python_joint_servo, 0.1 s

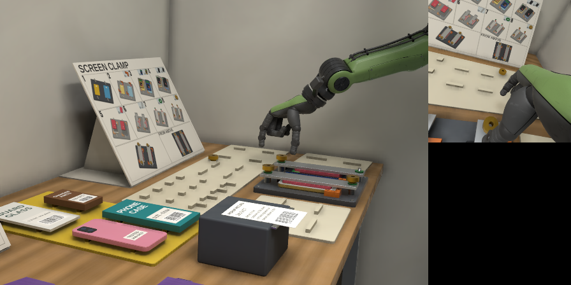R joints -24 29 98 -37 65, 364 -351 74, 20 18 -96, 78 -63 4, 53, tips 15 -1 124, 15 90 125, 6 43 74, -10 40 66. Torso joints 903. Base. Camera 524 958 345, 0 -98 -20, -100 0 4
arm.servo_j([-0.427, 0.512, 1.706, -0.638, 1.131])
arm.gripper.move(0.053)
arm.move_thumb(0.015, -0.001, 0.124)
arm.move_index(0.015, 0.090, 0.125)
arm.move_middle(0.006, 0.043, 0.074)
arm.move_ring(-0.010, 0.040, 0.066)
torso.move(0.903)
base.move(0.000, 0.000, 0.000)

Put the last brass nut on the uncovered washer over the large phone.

arm.servo_j([-0.297, 0.520, 1.611, -0.700, 1.049])
arm.gripper.move(0.038)
arm.move_thumb(0.015, 0.011, 0.124)
arm.move_index(0.015, 0.077, 0.125)
